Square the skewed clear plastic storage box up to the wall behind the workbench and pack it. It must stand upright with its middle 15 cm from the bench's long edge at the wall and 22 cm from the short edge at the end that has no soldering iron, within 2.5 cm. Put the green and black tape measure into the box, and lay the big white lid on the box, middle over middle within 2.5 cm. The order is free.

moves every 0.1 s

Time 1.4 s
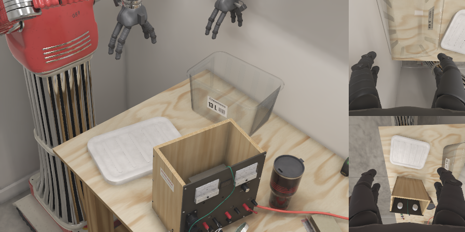C541 R475729594500600500575500566126t518426647i518574647m482574647r482426647e396684578 L560761680500600500425500434126t518574647i518426647m482426647r482574647e519716749

R499499501 L499499501
L499502497t500496500i500504500m500504500r500496500
L498507490499499499500t500493500i500507500m500507500r500492500
L497515479498498498500t500490500i500510500m500510500r500490500
L496524468497497496500t500490500i500510500m500510500r500490500
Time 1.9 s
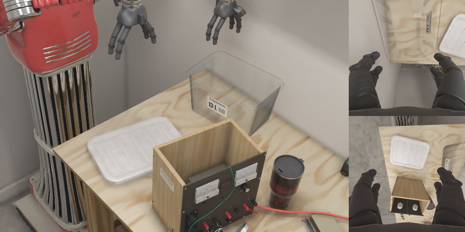C541 R474729594500600500575500566126t518426647i518574647m482574647r482426647e396684578 L559767673502600498426500432114t518565647i518435647m482435647r482564647e520716747

L495530460496496496500t500491500i500510500m500510500r500490500e508503481
L495532458495496496500t500494500i500511500m500511500r500490500e509505478
L495533457495496495500t500495500i500511500m500511500r500489500
L494533457495496495500t500494500i500511500m500511500r500489500
L494532457495496495500t500493500i500511500m500511500r500489500
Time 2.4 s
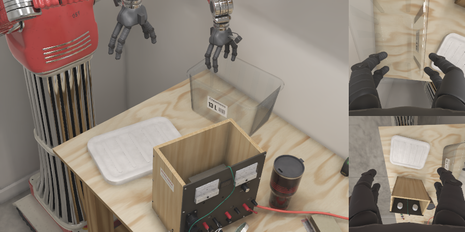C541 R475729594500600500575500566126t518426647i518574647m482574647r482426647e396684578 L557783652510599492431501428089t518555647i518450647m482450647r482550647e524717734

L494532458495496496500t500493500i500511500m500511500r500489500
L496526466495497496500t500492500i500512500m500512500r500488500
L497517477496498497500t500492500i500512500m500512500r500488500
L498509487t500491500i500512500m500512500r500488500
Lt500492500i500505500m500505500r500495500
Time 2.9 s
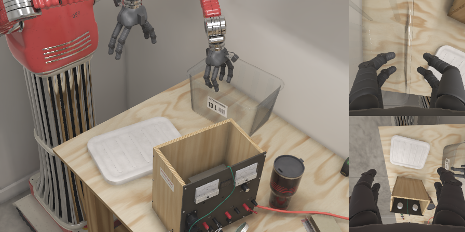C541 R474729594500600500575500566126t518426647i518574647m482574647r482426647e396684578 L555796636516598487435500424056t518541647i518469647m482469647r482531647e527719721

Lt500491500i500505500m500505500r500495500
Lt500490500
Lt500499499i500503499m500503499r500497499
Lt500488497i500519494m500519494r500481494
L499498501t500497500i500501500m500501500r500499500
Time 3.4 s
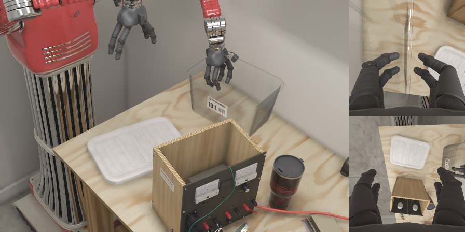C541 R475729594500600500575500566126t518426647i518574647m482574647r482426647e396684578 L556796636516598486435500424039t518531646i518476645m482476645r482524645e527719721

L499497501t500499501i500498501m500498501r500502501
L499497502t500501501i500491502m500491502r500509502
Li500495501m500495501
Lt500499500
L499498500
L499500500i500501500m500501500
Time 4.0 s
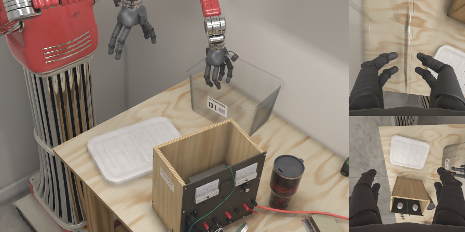C541 R474729594500600500575500566126t518426647i518574647m482574647r482426647e396684578 L555795636516598486435500424040t518528647i518472647m482472647r482528646e527719722

L500504500t500496499i500507498m500507498r500494499
L500510500t500499500i500501500m500501500r500499500e501502496
L500519500e501503495
L501525500r500502501
L501527500
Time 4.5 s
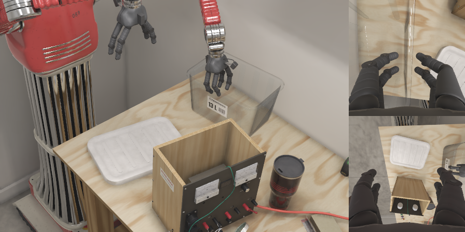C541 R474729594500600500575500566126t518426647i518574647m482574647r482426647e396684578 L556805635515598486435500424037t518527647i518474647m482474647r482527646e527721720

L501525500
L501520500
L500513500
L499505501
hold
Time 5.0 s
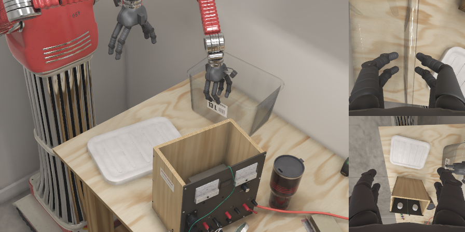C541 R475729594500600500575500566126t518426647i518574647m482574647r482426647e396684578 L556813635516598486435500424037t518527647i518474647m482474647r482527647e528725717

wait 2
Lt500498500i500502500m500502500r500498500
Lt500495500i500505500m500505500r500495500
Lr500495500
Lt500495500i500505500m500505500r500495500
Lt500495500i500505500m500505500r500495500
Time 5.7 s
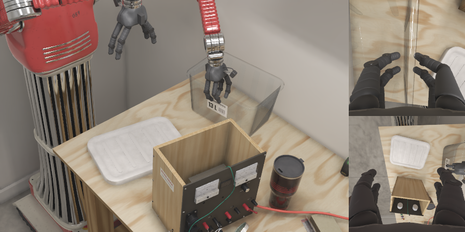C541 R474729594500600500575500566126t518426647i518574647m482574647r482426647e396684578 L556813635516598486435500424028t518522646i518478647m482478647r482523647e528725717

Lt500495500i500505500m500505500r500495500
Lt500495500i500505500m500505500r500495500
Lt500495500i500505500m500505500r500495500
Lt500495500i500505500m500505500r500495500
Lt500495500i500505500m500505500r500495500
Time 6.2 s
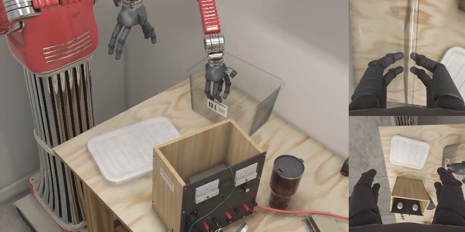C541 R474729594500600500575500566126t518426647i518574647m482574647r482426647e396684578 L556813635516598486435500424012t518513646i518486647m482486647r482515647e528725717

Lt500495500i500505500m500505500r500495500
Lt500495500i500505500m500505500r500495500
Lt500501500i500505500m500505500r500494500
Li500505500m500501500r500494500
Lt500498499i500502499m500503499r500498499
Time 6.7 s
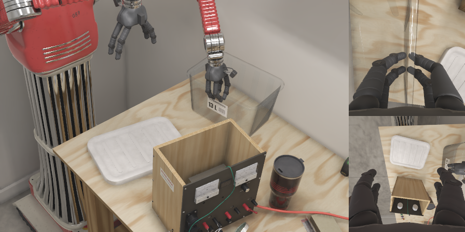C541 R474729594500600500575500566126t518426647i518574647m482574647r482426647e396684578 L556813635516598486435500424004t518511647i518491647m482491647r482508647e528725717

Lt500485493i500519490m500519490r500483490
Lt500474486i500533478m500534478r500468478
Lt500470482i500540469m500541469r500461470
Lt500473483m500540470
L497498504499501500500t500474484r500463472
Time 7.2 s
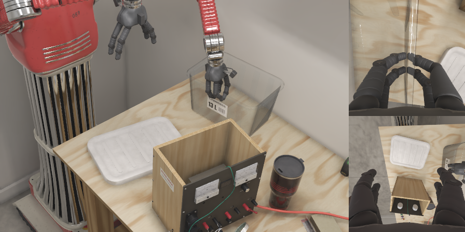C541 R474729594500600500575500566126t518426647i518574647m482574647r482426647e396684578 L556813635516598487435501424000t518506645i518493646m482493646r482505645e528725717

L493499508499502501500i500539471m500539471
L487499515499503501500e499508522
L482499521499504501500
R499498502 L478499526499505501500
L476499526499506501500
